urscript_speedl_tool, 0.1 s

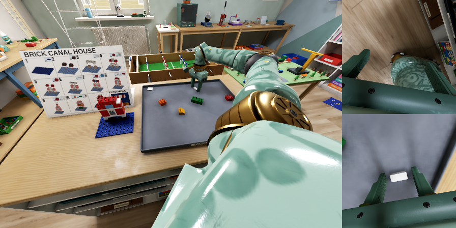R 158 411 632, -1 100 -1, -52 0 85, 49. L -351 562 -144, 0 100 0, 53 0 85, 110. Base. Head -58 46. Camera 1228, 0 72 69, 100 0 0

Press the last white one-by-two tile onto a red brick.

speedl(in_tool([0.000, 0.000, 0.000, 0.01, 0.00, -0.04]), a=5) # right
rq_move(210) # right
speedl(in_tool([0.000, 0.000, 0.000, 0.00, 0.00, 0.00]), a=5) # left
rq_move(0) # left
set_base([0.000, 0.000, 0.00])
set_head([0.00, 0.00])
